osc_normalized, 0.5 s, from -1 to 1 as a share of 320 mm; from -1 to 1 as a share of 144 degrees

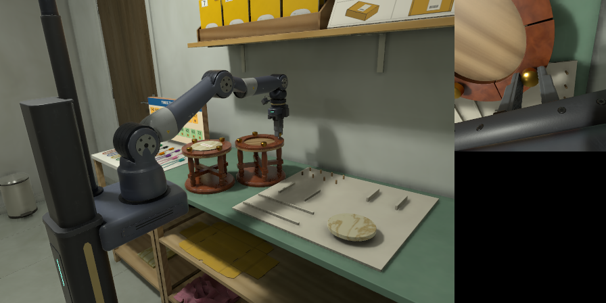R 737 -20 205, 0 1 -100, 98 19 0, 25. Base. Camera -380 -884 583, 64 70 -31, 72 -69 -7

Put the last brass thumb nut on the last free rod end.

[0.001, 0.000, -0.014, 0.000, 0.000, 0.000, 0.99, 0.000, 0.000, 0.000]
